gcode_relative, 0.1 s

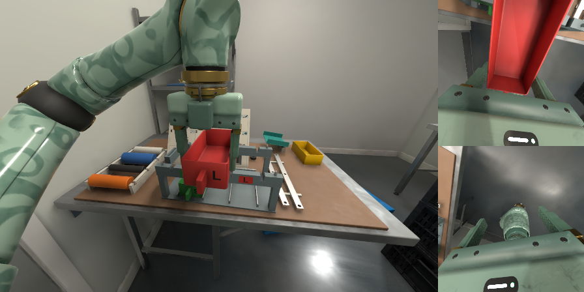R 453 -331 231, 0 0 -100, -50 -87 0, 110. L 448 159 252, 1 1 -100, 27 -96 -1, 82. Base. Head 25 25. Camera 240 39 395, 82 38 -42, 42 -91 0

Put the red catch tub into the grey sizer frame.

T2 G91 G1 X-4.3 Y-21.3 Z-6.2 A0.0 B0.0 C0.0 S76.6
